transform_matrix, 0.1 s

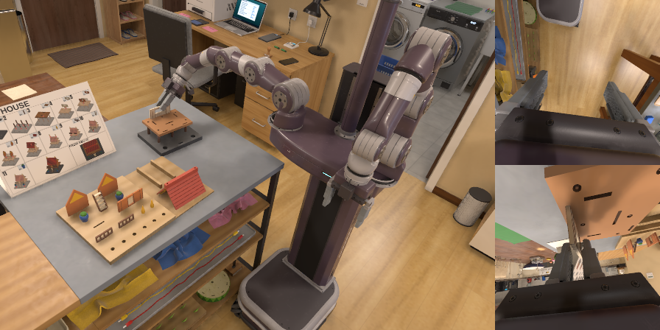R 189 -762 128, 70 -3 -71, 5 100 0, 20. L 301 203 298, 1 0 -100, 0 100 0, 94. Base. Camera 1065 445 1013, -62 -48 -63, -68 73 11
right matrix: -0.708 0.049 0.704 0.189 0.035 0.999 -0.034 -0.762 -0.705 0.001 -0.709 0.128; gripper: 0.020
left matrix: -1.000 0.001 0.005 0.301 0.001 1.000 -0.004 0.203 -0.005 -0.004 -1.000 0.298; gripper: 0.094
base: 0.000 0.000 0.000

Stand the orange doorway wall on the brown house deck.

right matrix: -0.709 0.049 0.704 0.188 0.035 0.999 -0.035 -0.761 -0.705 0.000 -0.710 0.132
left matrix: -1.000 0.001 0.004 0.301 0.001 1.000 -0.004 0.203 -0.004 -0.004 -1.000 0.298
